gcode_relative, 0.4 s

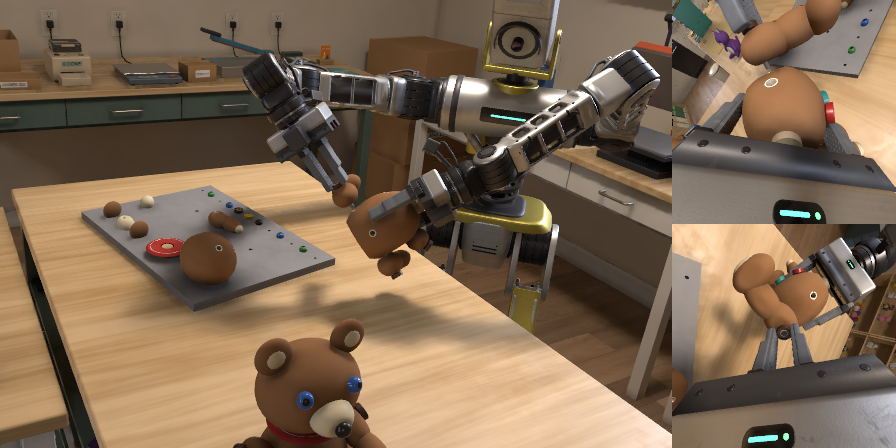R 539 -260 222, 0 64 -77, -1 77 64, 19. L 530 -168 155, 29 -79 -55, -75 17 -64, 98. Base. Camera 1607 17 625, -89 -22 -40, -28 96 8

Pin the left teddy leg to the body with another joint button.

T1 G91 G1 X-1.0 Y11.7 Z-11.3 A0.0 B0.0 C0.0 S0.5
T2 G91 G1 X0.4 Y-3.4 Z4.2 A-0.8 B-0.4 C-0.5 S88.0
